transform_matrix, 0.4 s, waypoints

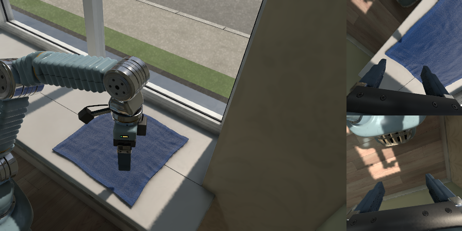R 377 61 811, 0 0 -100, 0 100 0, 94. L 412 442 813, 0 0 -100, -68 74 0, 80. Camera 728 159 1311, -43 63 -65, 76 64 13
right matrix: -1.000 0.000 -0.002 0.377 0.000 1.000 -0.002 0.061 0.002 -0.002 -1.000 0.811; gripper: 0.094
left matrix: -0.737 -0.676 -0.005 0.412 -0.676 0.737 0.001 0.442 0.003 0.004 -1.000 0.813; gripper: 0.080

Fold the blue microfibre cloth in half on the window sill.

right matrix: -1.000 0.000 -0.001 0.377 0.000 1.000 -0.001 0.061 0.001 -0.001 -1.000 0.811
left matrix: -0.274 -0.962 -0.004 0.457 -0.962 0.274 -0.003 0.425 0.004 0.003 -1.000 0.768
